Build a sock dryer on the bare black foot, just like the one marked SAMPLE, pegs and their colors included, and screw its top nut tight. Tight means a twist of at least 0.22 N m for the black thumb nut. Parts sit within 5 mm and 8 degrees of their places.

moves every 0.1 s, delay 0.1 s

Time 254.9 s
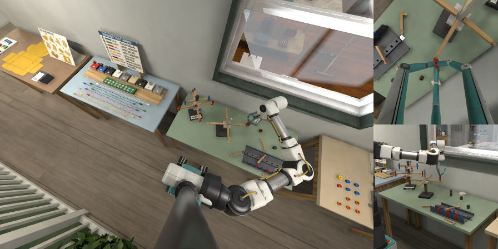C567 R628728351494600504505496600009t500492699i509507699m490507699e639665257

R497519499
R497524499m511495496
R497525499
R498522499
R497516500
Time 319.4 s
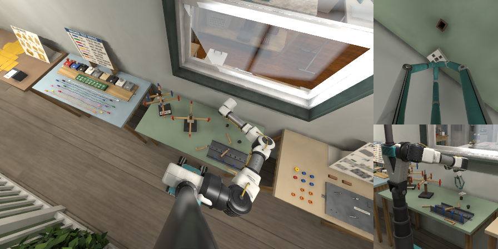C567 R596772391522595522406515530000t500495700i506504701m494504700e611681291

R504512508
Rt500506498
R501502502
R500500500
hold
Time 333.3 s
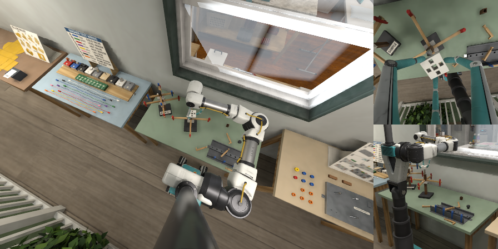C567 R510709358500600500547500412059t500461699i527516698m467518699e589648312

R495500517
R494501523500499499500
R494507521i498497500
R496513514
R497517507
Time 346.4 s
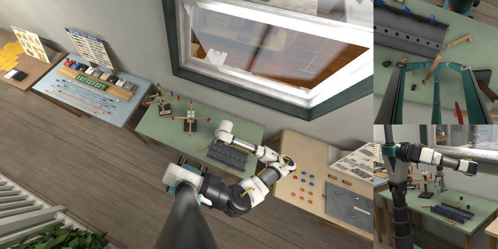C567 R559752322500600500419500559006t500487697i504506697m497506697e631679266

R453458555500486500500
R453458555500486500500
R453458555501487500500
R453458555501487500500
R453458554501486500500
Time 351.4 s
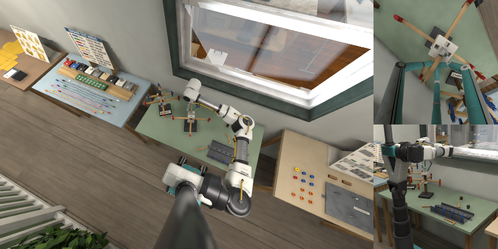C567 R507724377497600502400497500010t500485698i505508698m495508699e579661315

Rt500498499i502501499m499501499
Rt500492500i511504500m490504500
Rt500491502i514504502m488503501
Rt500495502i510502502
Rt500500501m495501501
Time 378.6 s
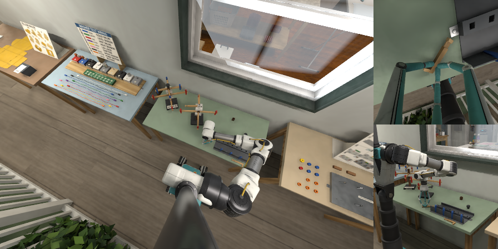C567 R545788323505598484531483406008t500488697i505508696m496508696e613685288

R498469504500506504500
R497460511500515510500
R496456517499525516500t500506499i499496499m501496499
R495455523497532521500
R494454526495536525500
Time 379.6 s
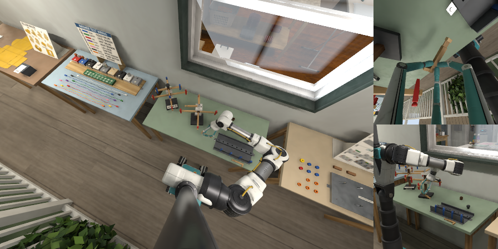C567 R538759336455588486478474406010t500486699i507507697m494507697e626679275

R492457528479532528500e504505489
R492457528477530529500e501507494
R491458527475528529500e498510496
R490458528473526530500e495514499
R490458527472523531500e492516502
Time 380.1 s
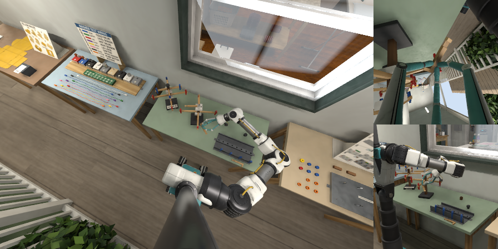C567 R533741347422562492459438433010t500486699i507507697m494507697e628681271

R489459527470520531500
R489459527469517532500
R488460527469514532500
R488462528469512531500e474536507
R490473529474509526500e469538510
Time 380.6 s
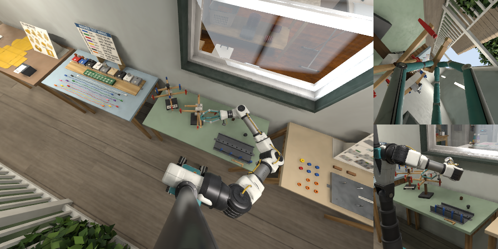C567 R528725357404527498474408471010t500486699i507507697m494507697e623688273

R492485529481505520500e466536513
R496496525489503512500e470526515
R497503520e476518513
R498504512
R499503507499501501500
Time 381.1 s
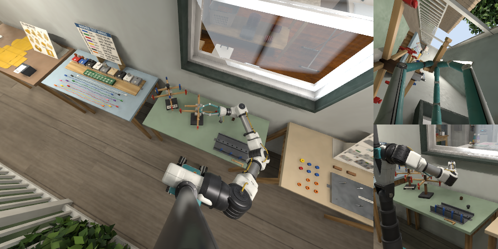C567 R525715369400498503502400501010t500486699i507507697m494507697e612700277

R499501503
hold
hold
hold
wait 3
R498500499
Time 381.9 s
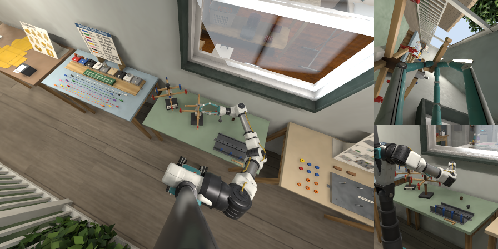C567 R525716371400498504503400502010t500486699i507507697m494507697e610701279

hold
hold
R509498498503498495500
R522498498505496490500
R540501498510492481500
R553508497514488475500e511462517
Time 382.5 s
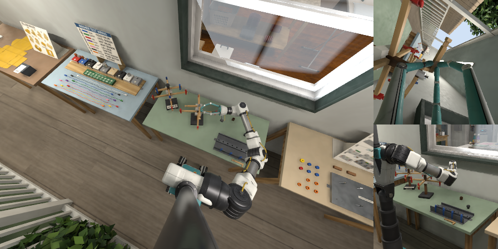C567 R529717371400503502497400499010t500486699i507507697m494507697e611700279

R556523496516485470500e507461522
R553538495517482468500e499466523
R547550493517480467500e493474524
R544555492517478467500e489480523
R543558492516477468500e487484522
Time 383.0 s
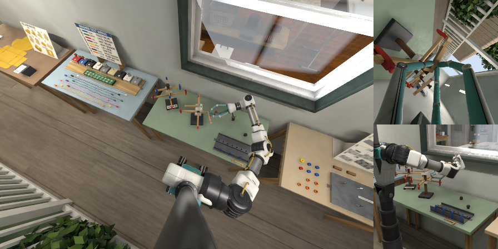C567 R550732368410542487463411473010t500486699i507507697m494507697e613687286

R542559492515475469500e485488521
R541560492513474469500e483492520
R540561492512472469500e482496518
R540561491510472470500e481500516
R539560491509471471500e480504514
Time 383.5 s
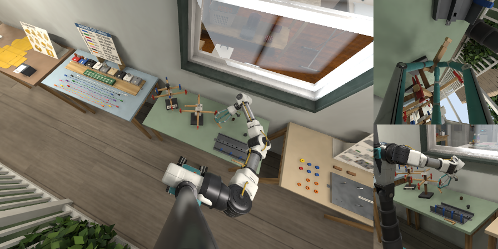C567 R568758364441576473447438442010t500486699i507507697m494507697e608683293

R536556492507473474500e480507512
R530549493505475477500
R522537494503481482500
R514524496502487487500
R508514498
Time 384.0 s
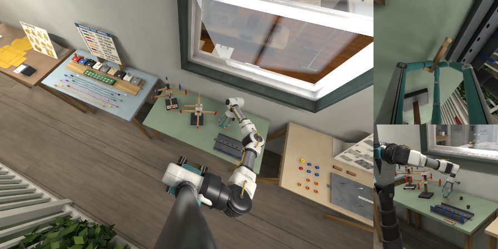C567 R584779361478591466454459421010t500486699i507507697m494507697e601685297

R504507498501496496500
hold
hold
hold
hold
hold
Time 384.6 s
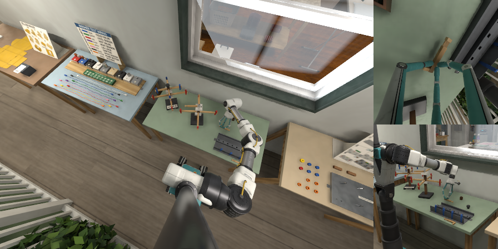C567 R586782361484593466456462419010t500486699i507507697m494507697e600686298

R499501499
R499503499500500499500
R499508499
R499511499500499499500
R499511499500499499500
R498508499
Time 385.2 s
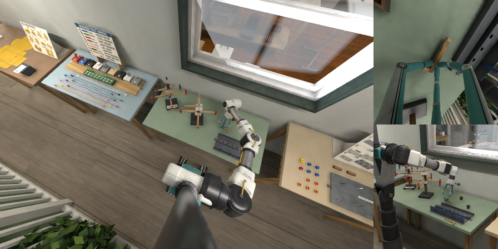C567 R586785361484593466456462419010t500486699i507507697m494507697e598687298

R499504500
R499502499
R499500499
hold
hold
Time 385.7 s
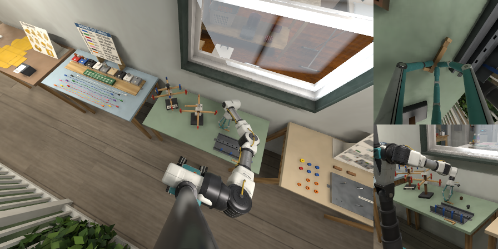C567 R586787361485593466456463418010t500486699i507507697m494507697e596688299

hold
hold
R499498499
hold
R500497499
hold
R499498499
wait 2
Rt500505499i500497500m500496500
Rt500499500i505500501m495499501
Rt500493501i510503502m489503502
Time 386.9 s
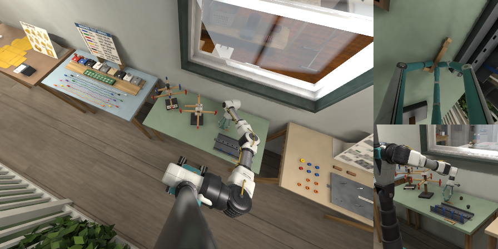C567 R586787361485593466456463418010t500486699i507507698m494507698e596688299

Rt500492501i512504502m487504502
Rt500493500m491504501
Rt500497500
hold
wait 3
R500493501
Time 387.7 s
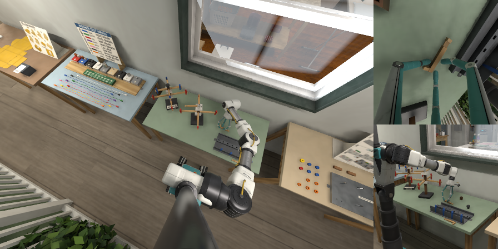C567 R586787361485593466456463418033t500477700i519511700m480511699e596688299

R501486503
R502479505503500499500
R501476504506500497500t500498500i503501500m498501500
R499482499512499494500t500495500i505503500m495503500
R496490492518499492500t500495500e550497460
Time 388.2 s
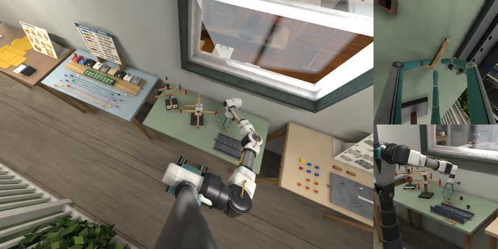C567 R587781363487594469456466417036t500476700i521512700m479512699e600686297

R493498486522499491500
R492502484522499491500
R491504485519499493500
R492503490514499495500
hold
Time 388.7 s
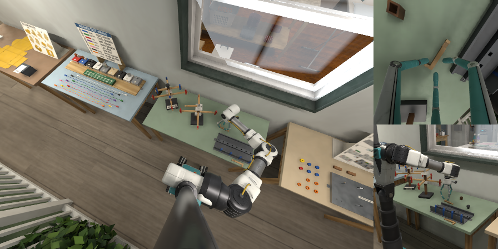C567 R586782361499600495455495411044t500472700i524514700m476514699e617687282

R496500497
hold
R498499499501500500500
hold
hold
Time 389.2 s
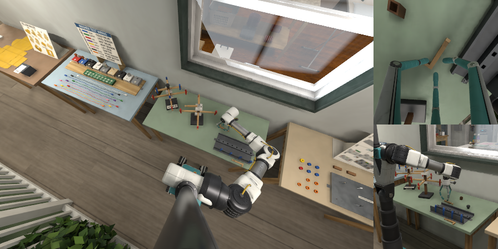C567 R585782360500600500455500411044t500472700i524514700m476514699e620688278

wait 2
R499499499
R499502499
R499506499500501499500
R499512500
R499516500500502499500
R499516500500502500500
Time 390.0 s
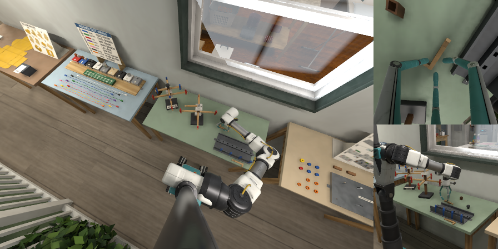C567 R585784360500600500455500411044t500472700i524514700m476514699e620688278

R499513500500502500500
hold
hold
hold
Rt500503500i497498500m502499500
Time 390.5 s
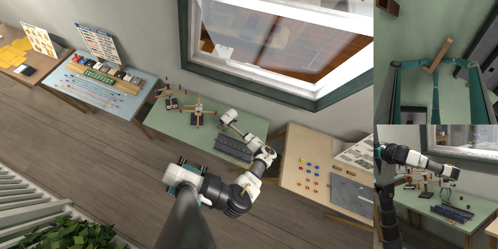C567 R586789360500600500453500412044t500472700i524514700m476514699e618691278

Rt500505500i495497500m504498500
Rt500505500
Rt500505500i495497500m504497500
Rt500505500i495497500m504497500
Rt500505500i495497500m504498500
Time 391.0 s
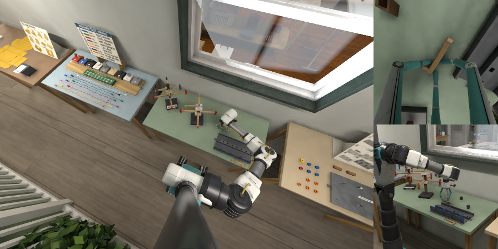C567 R586789360500600500453500412033t500478700i519511700m480512699e618691278

Rt500505500i495497500m504498500
Rt500505500i495497500m504498500
Rt500505500i495497500m504498500
Rt500500499i500499500m504497500
Rt500500499m504497500
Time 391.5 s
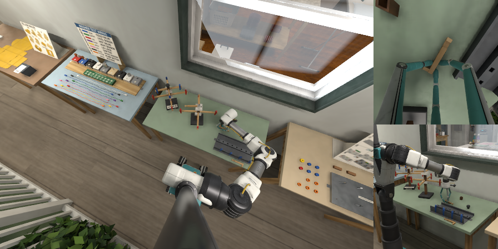C567 R586789360500600500453500412019t500484700i512508700m486509700e618691278

Rm504497499
Rt500501500m505497500
Rm504497500
Rt500501500m500499500
Rt500515494i482489492m516489492
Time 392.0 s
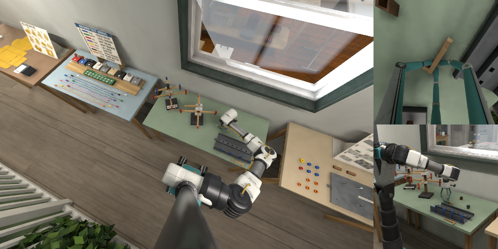C567 R586789360500600500453500412017t500482700i513507700m491507700e618691278

Rt500530487i465480481m532480481
Rt500540481i456474472m542473471
Rm539473473
Rt500536483
hold
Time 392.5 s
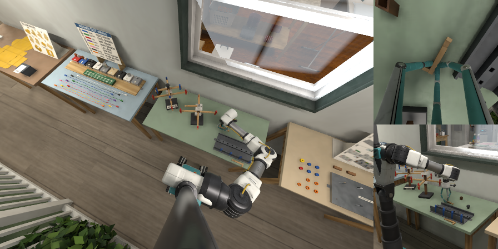C567 R586789360500600500453500412007t500486698i504506697m498507697e618691278

hold
R498493499
R498486499
R496474500500502502500
R492463500500505506500
R482454501499512516500
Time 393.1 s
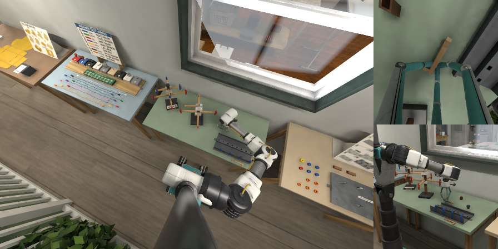C567 R585787360500600500453500412007t500486697i504506697m498507697e619690278

R470448502498518526500
R462446503496523533500
R458444504494525536500e511494488
R456444504492525538500
R455444504490525538500
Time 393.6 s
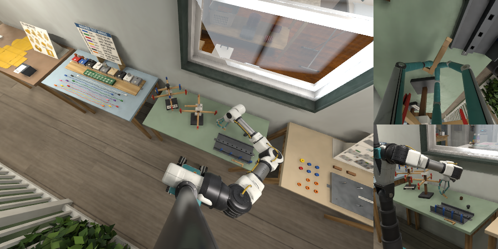C567 R573767361469595500437480425007t500486697i504506697m498507697e624686274

R454445504487523539500
R454446504485522539500
R454447504482519539500
R454447504481517539500e492515499
R453448504479515540500e489517502
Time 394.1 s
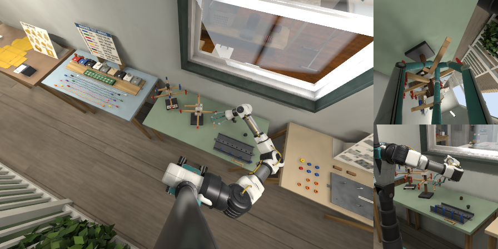C567 R552745363427568503438436454007t500486697i504506697m498507697e624688271

R452448504478513540500
R451449503476510540500
R453451505476508538500
R459462510479505533500
R469476515484503525500
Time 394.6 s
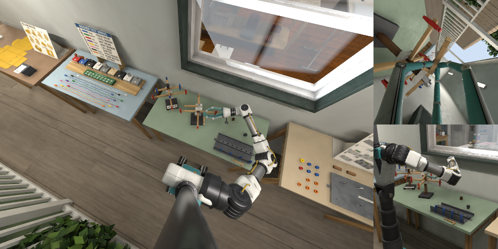C567 R532722364403524503476404487007t500486697i504506697m498507697e619696272

R481490517490501516500
R490500516
R495502512e489501513
R497502507e494498508
R498501503
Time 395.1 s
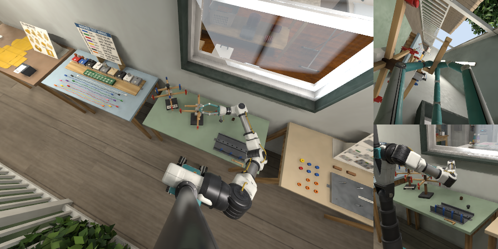C567 R525716370400502503498400502007t500486697i504506697m498507697e611702277

hold
R499500500
hold
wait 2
R498501502499500501500
R498503505498499501500
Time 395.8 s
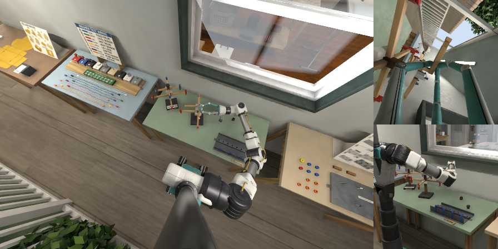C567 R525717371400502503498400502007t500486697i504506697m498507697e610701279

R498505507497498502500
R499506508496498501500
R499504506497498501500
R499502503
R499501501
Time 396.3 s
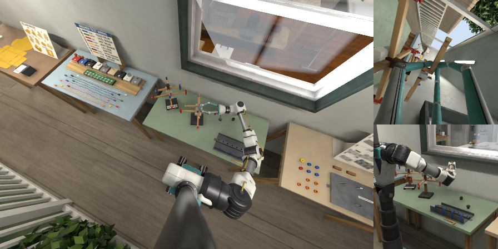C567 R525718373400500501500400506007t500486697i504506697m498507697e606701282

R498502500
R498503500
R498505499
R499508499501500500500
R499511499
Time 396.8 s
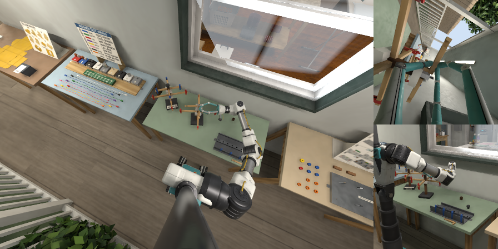C567 R525720374400500501500400506007t500486697i504506697m498507697e605701283

R499511500502500500500
R499510500502500500500
hold
hold
hold
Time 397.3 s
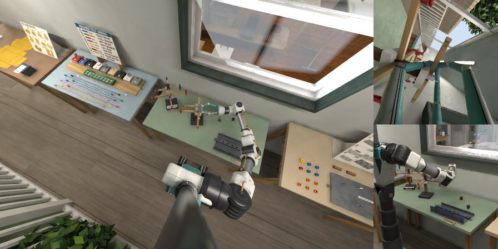C567 R525724374400500501500400504007t500486697i504506697m498507697e603703284

hold
Rt500535484
R498500500
R498501500
hold
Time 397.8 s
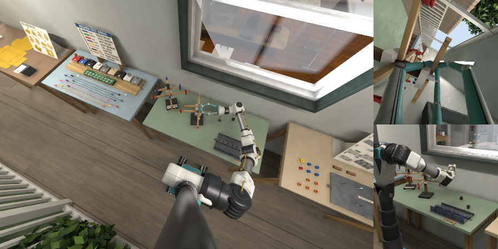C567 R525724374400500501500400504007t500486697i505507697m498507697e603703284

hold
hold
Rt500518493i479486489m520485489
Rt500499500i499500500m500500501
Ri501500500m499500500
Rt500499500i501500500m499500500
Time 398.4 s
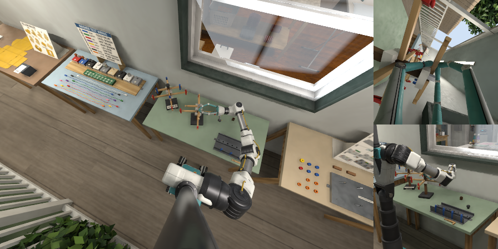C567 R525724374400499501501400504010t500485698i506508698m497509698e603703284

Rt500498500i501500499m499499499
Rt500498500m498500500
Rt500493501i509503501m488503501
Ri512503502m483502501
Rt500496501i512502502m482502501
Rt500500501i505500501m487500501
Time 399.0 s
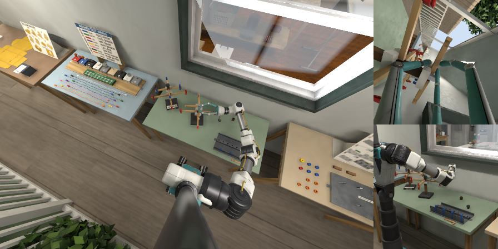C567 R525724374400500501500400504023t500479698i512511698m489512698e603703284

hold
Ri499500500m491499501
Rm491499502
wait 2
R504499500t500499500m492499502
R510499498500500499500
R519497495501501497500e514494492
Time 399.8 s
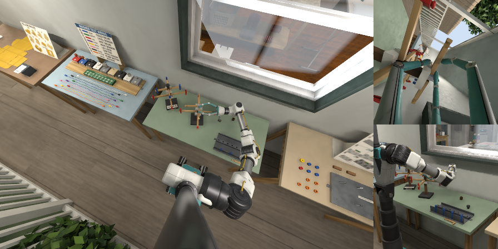C567 R525724374400500501500400504033t500478699i520512699m480512699e603703284

R523495491502503494500t500497500i503501500m492500501e525492483
R520491487506507486500t500493500i506503500m491502500e540487468
R511486484509511478500t500494500m499503499e550481457
R501481483512513470500m504503499e555470454
R494480483513514466500m506501499e552459460
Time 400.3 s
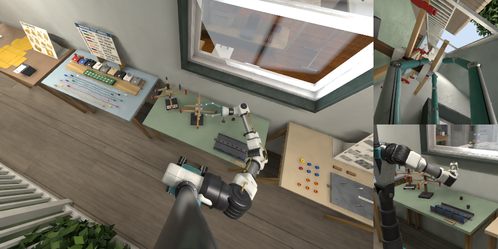C567 R533724371401511507488401500049t500471699i525514699m469514700e613700276

R488480486513513463500e544450473
R484481489511511461500e533446488
R480481492508509460500
R478482495505508460500
R478484498501507460500
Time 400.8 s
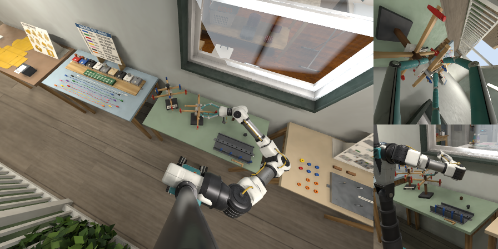C567 R531721369417550525446416491047t500471699i526515699m474515699e629682267

R478485501498506460500
R480487505494505460500
R480490509490504460500
R481493514485503461500
R482496517482502463500
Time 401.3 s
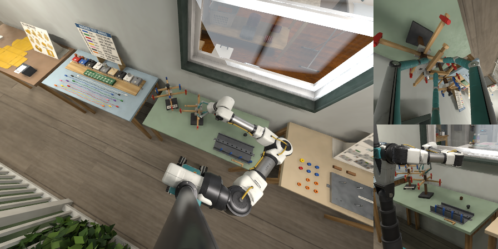C567 R525718368456585529411455496047t500471699i526515699m474515699e621664288

R485497516482501469500
R488498512485501476500
R493498507490500485500
R496498503494500491500
R498499501
